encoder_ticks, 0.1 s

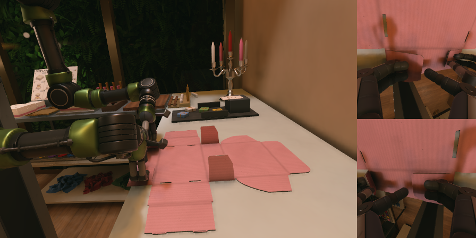R joints -4 -3 95 63 -88 93, 439 -42 17, 0 40 -92, 0 -92 -40, 28, tips 0 -23 129, 12 22 131, -12 22 131. L joints 1 -4 99 63 -93 95, 436 74 34, 0 -38 -92, 0 -92 38, 28, tips 0 23 129, 12 -22 130, -12 -22 130. Torso joints 704. Base. Camera 579 -550 331, -4 95 -31, 100 2 -8
2003,2011,3132,2770,1052,3111,28,0,-23,129,12,22,131,-12,22,131,2055,2001,3180,2760,992,3124,28,0,23,129,12,-22,130,-12,-22,130,704,0,0,2048

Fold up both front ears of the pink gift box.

2005,2012,3120,2776,1055,3101,33,0,-24,129,12,28,133,-12,26,134,2048,2003,3146,2775,1014,3098,28,0,23,130,12,-22,131,-12,-23,131,703,0,0,2048
